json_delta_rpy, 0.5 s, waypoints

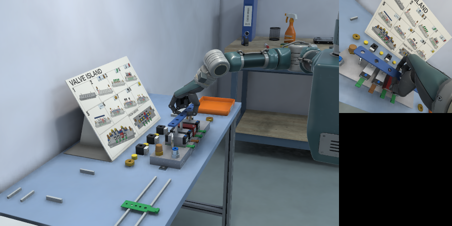R 547 -236 107, 1 1 -100, 100 10 1, 10, tips 17 30 106, 18 65 107, 7 45 63, -10 42 56, -22 42 51. Base. Camera 51 859 556, 42 -84 -34, -89 -45 -1

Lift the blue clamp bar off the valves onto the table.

{"arm": {"position": {"x": 19.1, "y": 45.0, "z": 54.7}, "grip": 0.00, "thumb": {"thumb_x": 1.1, "thumb_y": 11.2, "thumb_z": -4.6}, "index": {"index_x": 2.0, "index_y": -11.3, "index_z": -5.0}, "middle": {"middle_x": 0.0, "middle_y": 0.0, "middle_z": -0.1}, "ring": {"ring_x": -0.2, "ring_y": 0.2, "ring_z": -0.4}, "little": {"little_x": 0.4, "little_y": 0.0, "little_z": 0.1}}, "base": {"forward": 0.0, "left": -0.1, "turn_left": 0.0}}
